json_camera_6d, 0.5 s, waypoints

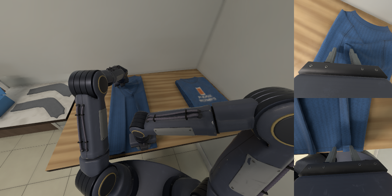R -17 244 499, 1 69 72, 98 -14 12, 42. L -220 -105 822, -25 25 93, 86 -38 33, 42. Base. Head 10 46. Camera 554, 0 -69 -72
{"right": {"position": [-0.017, 0.244, 0.499], "rotation": [-0.187, -0.707, 0.682, 0.982, -0.141, 0.122], "gripper": 0.042}, "left": {"position": [-0.220, -0.105, 0.822], "rotation": [-0.436, -0.891, 0.123, 0.864, -0.376, 0.335], "gripper": 0.042}, "base": [0.000, 0.000, 0.000], "head": [0.173, 0.801]}

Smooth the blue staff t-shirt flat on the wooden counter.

{"right": {"position": [-0.034, 0.238, 0.490], "rotation": [-0.187, -0.707, 0.682, 0.982, -0.135, 0.128], "gripper": 0.042}, "left": {"position": [-0.248, -0.086, 0.805], "rotation": [-0.433, -0.893, 0.124, 0.860, -0.368, 0.354], "gripper": 0.042}, "base": [0.000, 0.000, 0.000], "head": [0.172, 0.801]}
